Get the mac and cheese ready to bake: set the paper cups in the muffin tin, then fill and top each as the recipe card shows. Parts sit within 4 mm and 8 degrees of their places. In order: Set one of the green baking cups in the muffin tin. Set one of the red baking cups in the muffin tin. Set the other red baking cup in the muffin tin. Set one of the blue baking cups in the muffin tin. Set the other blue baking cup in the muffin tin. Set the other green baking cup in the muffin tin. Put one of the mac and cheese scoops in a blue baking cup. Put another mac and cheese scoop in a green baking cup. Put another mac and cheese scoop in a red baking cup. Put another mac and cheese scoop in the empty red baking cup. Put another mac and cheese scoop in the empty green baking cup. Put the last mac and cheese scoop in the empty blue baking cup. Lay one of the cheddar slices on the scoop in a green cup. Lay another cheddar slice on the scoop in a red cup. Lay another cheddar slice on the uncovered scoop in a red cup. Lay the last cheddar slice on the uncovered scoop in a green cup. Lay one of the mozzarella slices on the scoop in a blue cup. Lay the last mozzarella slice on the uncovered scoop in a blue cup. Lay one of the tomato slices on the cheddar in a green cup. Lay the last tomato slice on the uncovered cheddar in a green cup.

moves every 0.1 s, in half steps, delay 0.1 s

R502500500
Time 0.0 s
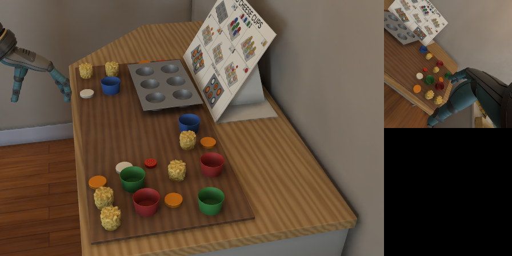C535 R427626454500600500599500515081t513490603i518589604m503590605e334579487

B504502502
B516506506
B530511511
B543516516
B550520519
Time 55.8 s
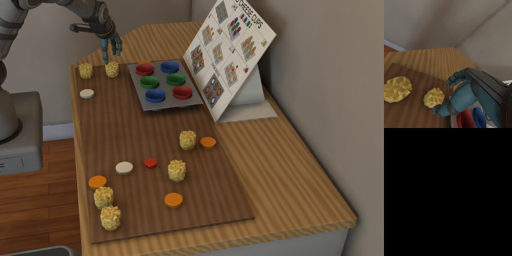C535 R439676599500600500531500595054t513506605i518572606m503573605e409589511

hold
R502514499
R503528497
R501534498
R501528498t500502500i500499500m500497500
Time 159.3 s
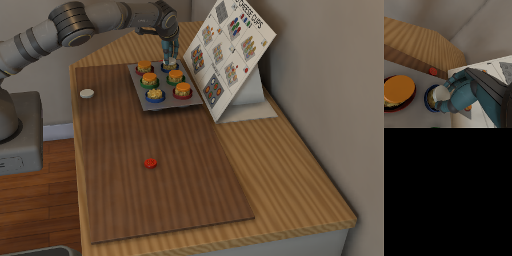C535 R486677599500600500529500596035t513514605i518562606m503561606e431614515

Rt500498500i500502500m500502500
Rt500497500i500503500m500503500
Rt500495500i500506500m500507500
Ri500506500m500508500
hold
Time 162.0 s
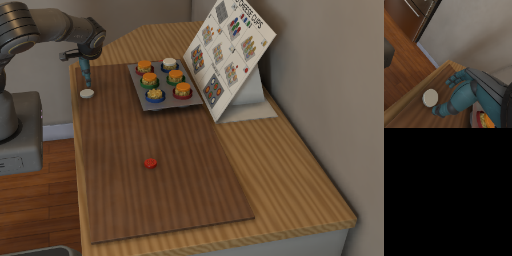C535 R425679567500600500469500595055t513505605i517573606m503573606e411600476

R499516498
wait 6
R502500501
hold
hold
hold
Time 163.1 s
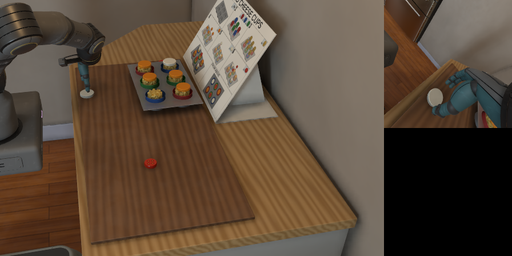C535 R424682567500600500469500595055t513505605i517573606m503573606e413600476

R499516502
R499532502
R499540502
R500534500i500498500m500497500
R500522500t500505500i500493500m500491500
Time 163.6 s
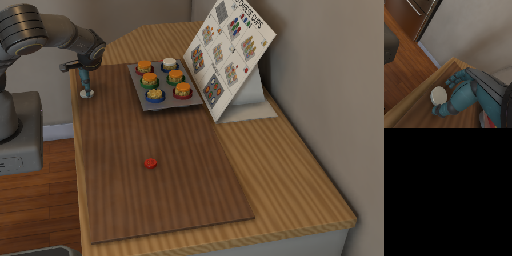C535 R424687567500600500469500595055t513505605i517573606m503573606e415601478

R500512500t500509500i500489500m500488500
Ri500489500m500487500
Rt500509499i500489499m500494499
Ri500494500m500494500
Rt500502499i500498499m500499499
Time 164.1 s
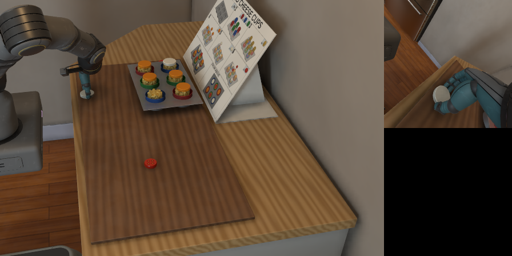C535 R424690567500600500469500595035t513513605i517561606m503560606e416602479

hold
Rt500503499
Rt500505500i500496500m500497500
hold
hold
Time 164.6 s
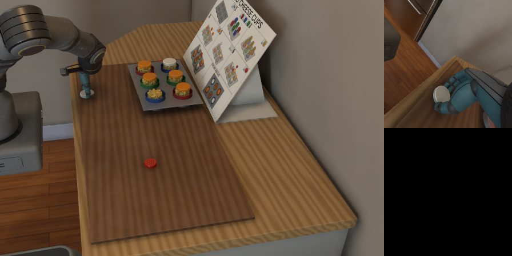C535 R424690567500600500469500595035t513512604i518560605m503559605e416602479

R502482499
R505460497500502500500
R520432495500512500500
R540416490500522500500
R566422484500530500500
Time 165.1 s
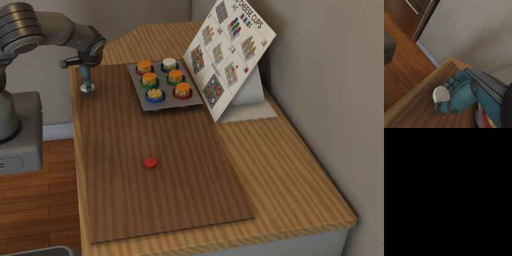C535 R426682567500600500473500596034t513512605i518560606m503559606e413600477

R588438480499534502500
R602460475499538502500
R606476474500540500500
R606488474500540500500
R608494475501538498500
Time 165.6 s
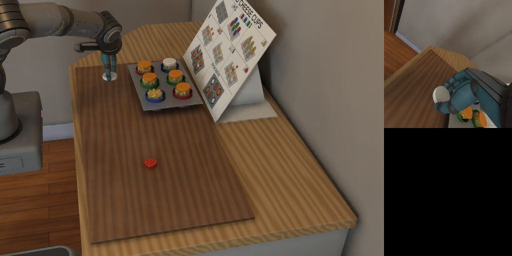C535 R446671562500600500500500600034t513512605i518560606m503559606e407597475

R606498476501534498500
R599500477501532498500
R589502478500526500500
R577504481500520500500
R562506483
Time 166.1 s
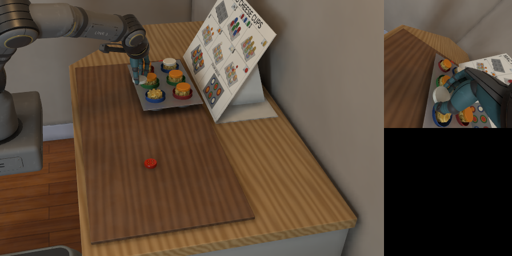C535 R466671558500600500523500597034t513512605i518560606m503559606e411598479

R549506488499506498500
R536508491
R524508494
hold
hold
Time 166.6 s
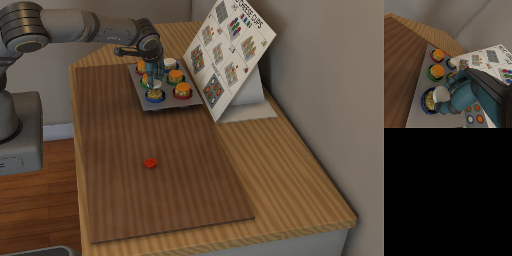C535 R476672555500600500528500596034t513512605i518560606m503559606e416601480

hold
hold
R500510500
R502518501
R501524502
R502520501t501503499i500498499m500499499
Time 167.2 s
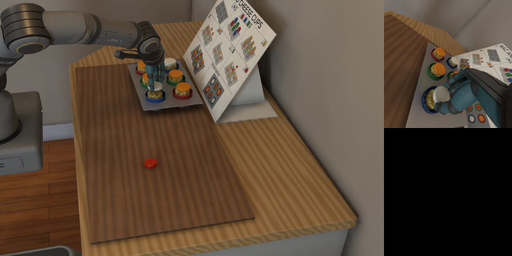C535 R477675555500600500528500596034t513512605i518560606m503559606e417602480

R500514500t500501500i500499500m500499500
R500510500t500499500i500501500m500501500
Rt500499500i500502500m500502500
R500502500t500498500i500502500m500503500
Rt500498500i500503500m500503500
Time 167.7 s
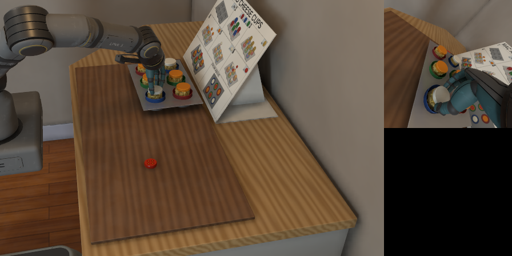C535 R477677555500600500528500596038t513511605i518561606m503560606e418603480

Rt500495500i500507500m500507500
Ri500509500m500509500
Rt500499500i500506500
Rt500501500
Rt500502500
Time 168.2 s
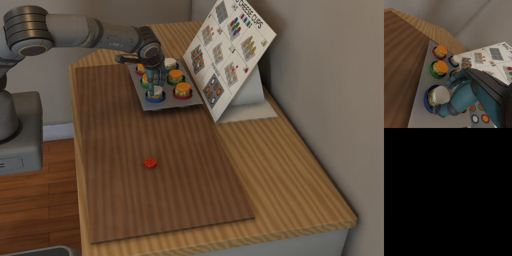C535 R477677555500600500528500596050t513507605i518570606m503570606e418603480

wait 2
R501482490
R500466475502502501500
R502464438502508501500
R501474401500516500500t500502500i500498500m500498500
R502486374499524502500t500504500
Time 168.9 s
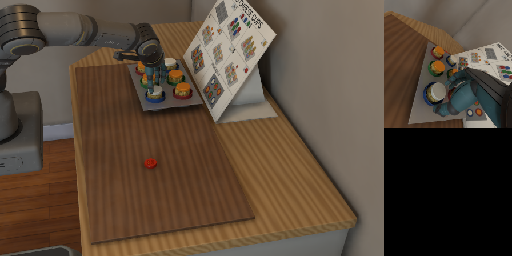C535 R477673549500600500531499595049t513508605i518570606m503570606e415601478

R500494366499528502500t500502500
R501498364499530502500t500504500i500498500m500498500
R501500364500532500500t499500500i500500499m500500499
R500500366500534500500e438500461
R502500366500532500500i500501500
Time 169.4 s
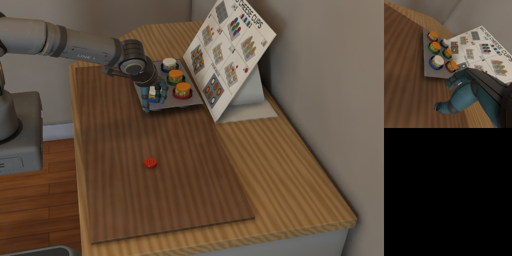C535 R477671519500600501551499586043t513512605i518567605m503568605e400599467

R501504370498530501500t500499500
R502510376498526501500
R501520393498522501500
R503530412500516500500
R502540438500510500500
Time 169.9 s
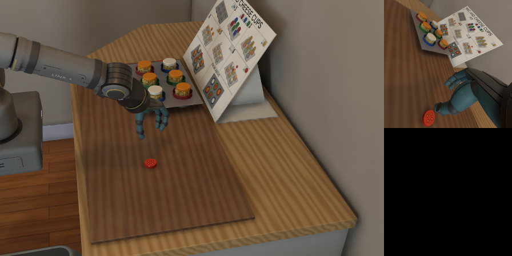C535 R477674492500600500568500574045t513511605i518568605m503569605e389600460

R501544459
R501538480
R501528490
R501516498
hold
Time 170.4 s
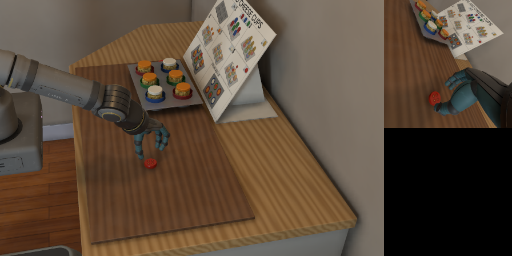C535 R477682485500600500570500571045t513511605i518568605m503569605e389605456

hold
hold
R502516501
R500532500
R500540500
R500534500t500503500i500497500m500498501
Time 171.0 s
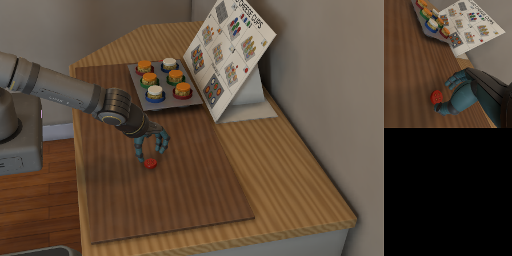C535 R477685485500600500570500571045t513511605i518568605m503569605e390606456

R500522500t500508500i500492500m500492501
R500512500t500512500i500488500m500488500
Rt500511500i500488500m500487500
Rt500505500i500497500m500497500
Rt500503499i500498499m500501499
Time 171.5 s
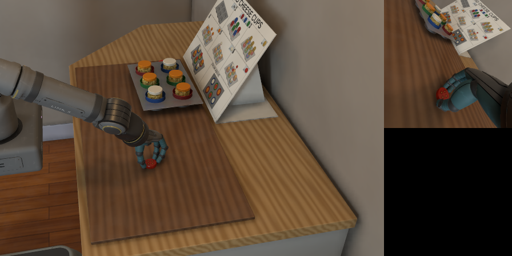C535 R477689485500600500570500571028t513519605i518559606m503559605e392608455

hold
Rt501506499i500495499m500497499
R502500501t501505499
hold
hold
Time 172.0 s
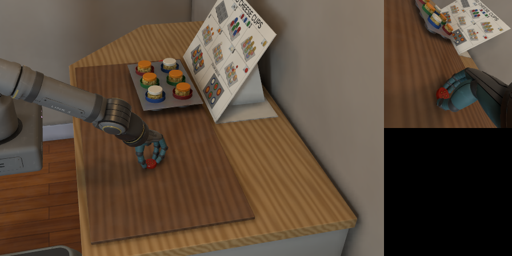C535 R477690485500600500570500571024t513521605i518558605m503557605e392608455

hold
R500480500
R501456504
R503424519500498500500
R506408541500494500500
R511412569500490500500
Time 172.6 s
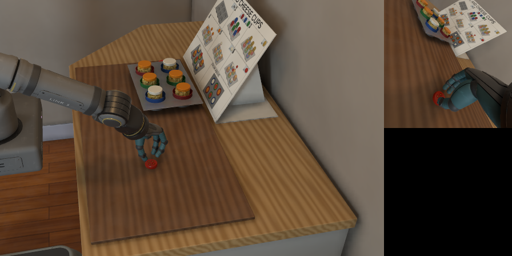C535 R477683486500600500570500572018t513524604i518554605m503555605e390605456

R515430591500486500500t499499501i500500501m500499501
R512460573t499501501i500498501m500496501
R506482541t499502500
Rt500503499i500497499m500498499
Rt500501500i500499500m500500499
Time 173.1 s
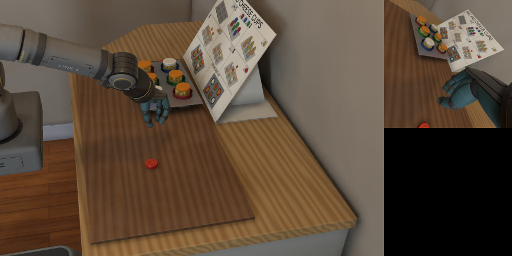C535 R479669500500600500565500576015t513525604i518553606m503552606e392598463

Rt500499501i500502500m500502500
R500506492500502500500t500493500i500508500m500508500
R499516479500506500500t500488500i500513500m500513500
R497528464500516500500t500486500i500514500m500514500
R496536453500526500500
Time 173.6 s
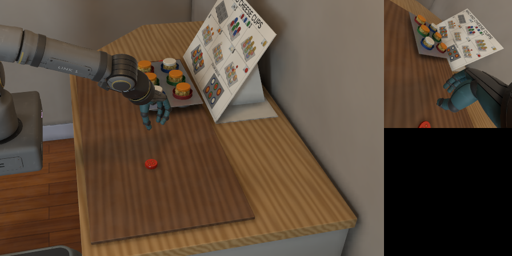C535 R479671498500600500566500575030t513518604i518561605m503562605e392599462

R495540449500532500500
R494538451500532500500
R497534456500528500500
R497528464500520500500
R499522473500512500500
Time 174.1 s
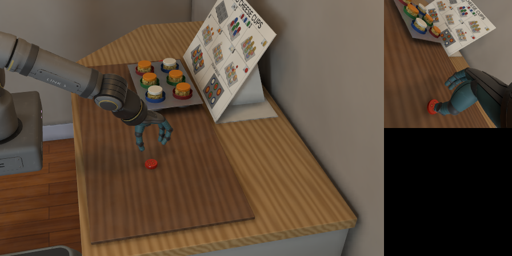C535 R478679487500600500581499558045t512511605i518568605m503568605e389598462

R499516481
R501508488
R500504494
hold
hold
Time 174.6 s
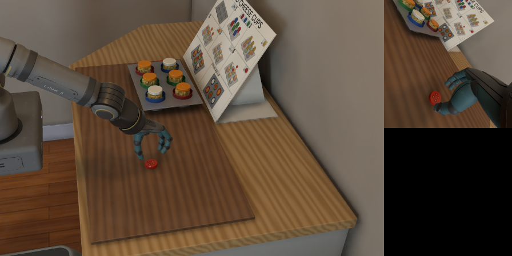C535 R478682484500600501583499556045t512511605i518568605m503568605e388599461

hold
R501516502
R501534504
R501542504
R501536502t500504500i500497500m500497500
R500524500t500510500i500492500m500492500
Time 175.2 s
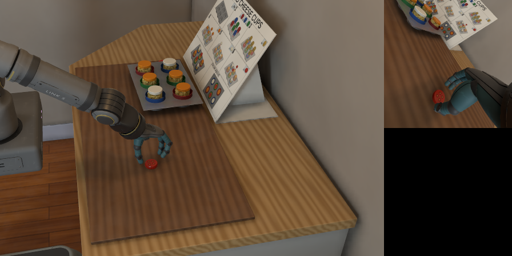C535 R478687484500600501583499556045t512511605i518568605m503568605e390601460

R500514500t500513500i500488500m500488500
Rt500512500i500488500m500488500
Rt500501500i500498500m500499500
Rt501503499i500499499
hold
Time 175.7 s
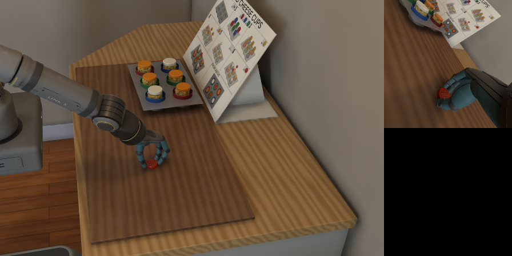C535 R478690485500600500583499556026t512520605i518559606m503559606e391602459

Rt501506498i500495499m500497499
Rt500505499
hold
hold
Rt500505499
R502496501
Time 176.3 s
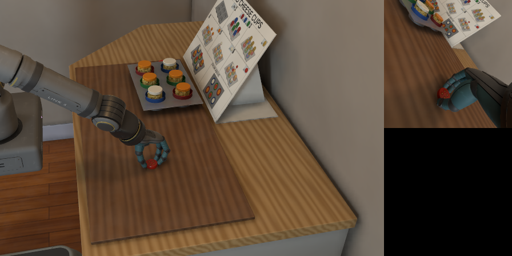C535 R478690484500600500583499556024t513521604i518557605m503558605e391602459

R502478501
R501456504
R503426519499496502500
R506408541499490502500
R510412571500484500500
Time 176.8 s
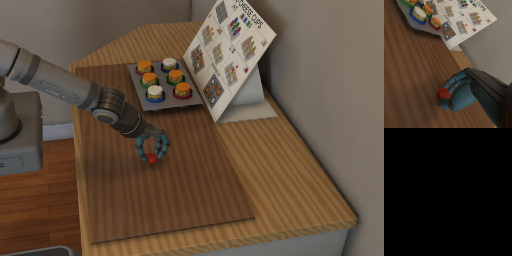C535 R478685485500600500583499556023t512522604i518557605m503558605e389599461

R514430597500480500500
R517454616500476500500
R519472623500474500500
R518488627500474500500
R518496629500474500500
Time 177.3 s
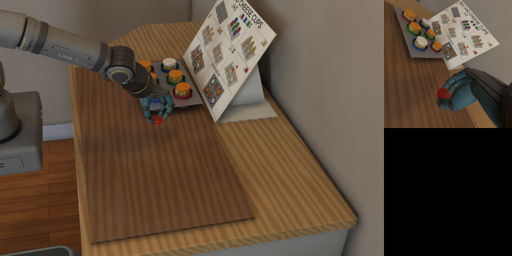C535 R481669506500600500573500568023t512522604i518557605m503558605e393594469

R518500629500474500500
R518500629502472501500
R518500627502472501500
R518500627502472499500
R518500629501474498500
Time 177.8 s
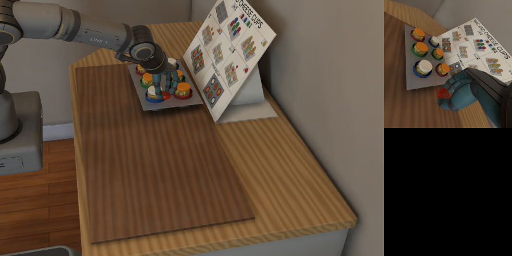C535 R485668535499600500558501582023t512522604i518557605m503558605e407595477

R518498629501476498500
R517498622500480500500
R515500614500482500500e557534558
R515502601501486498500
R512502588
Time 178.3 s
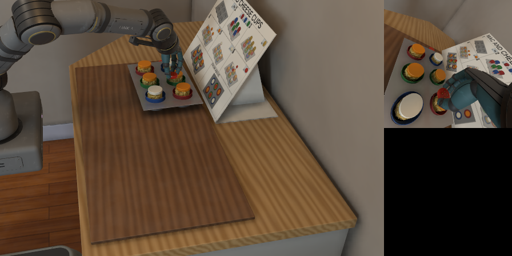C535 R488668560499600500543501590023t512522604i518557605m503557605e421601490

R510504571501496498500
R508504556t502505499i499497499
R506506539
R504508524
R503506511
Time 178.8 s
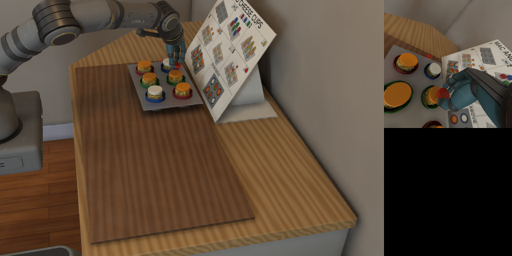C535 R491670578500600499538501592023t513522604i518557605m503557605e427606501

hold
R500500500
Rt499504499m501499500
hold
hold
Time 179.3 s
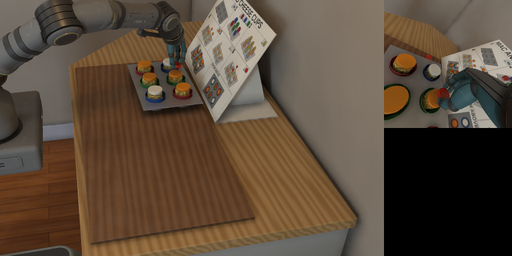C535 R491670580500600500538500592023t513522604i517557605m503557605e428607502

hold
R499508498
R499518498
R499524498
R501522498t501503500
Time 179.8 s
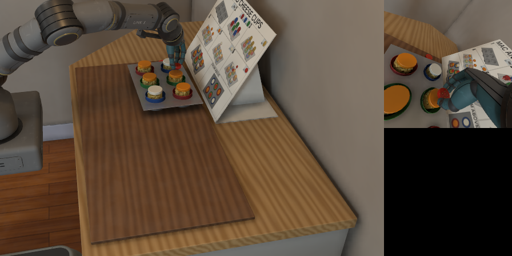C535 R491672579500600499538500592023t512522604i517557605m504557605e428607502

R501514498t500501500i500499500m500499500
R501508498t500499500i500501500m500501500
Rt500499500i500502500m500502500
R500502500t500498500i500502500m500503500
Rt500498500i500503500m500503500
